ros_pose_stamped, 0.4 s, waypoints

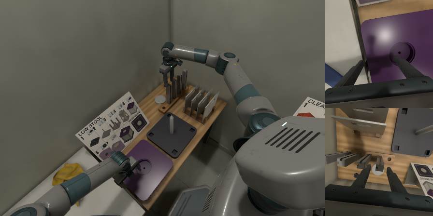R 661 -524 251, -1 0 -100, 8 100 0, 55. L 501 99 95, 0 0 -100, -8 -100 0, 109. Base. Camera 186 161 1018, 39 -48 -79, -81 -58 -5
right_pose: {position: {x: 0.6609, y: -0.5236, z: 0.2512}, orientation: {x: -0.041, y: -0.999, z: 0.001, w: 0.003}}
right_gripper: {position: 0.0554}
left_pose: {position: {x: 0.5012, y: 0.0995, z: 0.0946}, orientation: {x: -0.999, y: 0.038, z: 0.001, w: 0.001}}
left_gripper: {position: 0.1090}
base: {forward: 0.0000, left: 0.0000, turn_left: 0.000}

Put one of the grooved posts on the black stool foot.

right_pose: {position: {x: 0.6610, y: -0.5218, z: 0.1925}, orientation: {x: -0.041, y: -0.999, z: 0.001, w: 0.003}}
left_pose: {position: {x: 0.5010, y: 0.0995, z: 0.0945}, orientation: {x: -0.999, y: 0.038, z: 0.001, w: 0.001}}
